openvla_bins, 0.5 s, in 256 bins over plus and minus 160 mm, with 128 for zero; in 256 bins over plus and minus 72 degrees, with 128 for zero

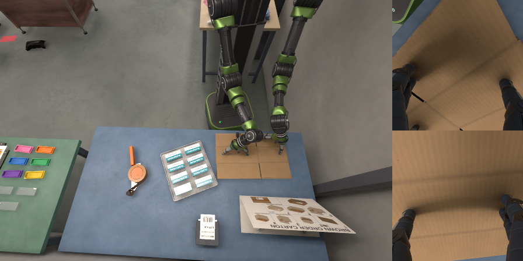R 254 144 1139, 8 50 86, 100 -4 -7, 126, tips 0 -76 145, 12 74 147, -12 74 147. L 487 96 1159, -8 45 89, 71 66 -27, 126, tips 0 76 145, 12 -74 147, -12 -74 147. Base. Camera 1910, -3 -42 -91

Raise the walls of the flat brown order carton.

128 129 129 128 128 128 255 128 129 128 128 128 128 128 128 128 129 129 129 128 128 128 255 128 128 128 128 128 128 128 128 128 128 128 128
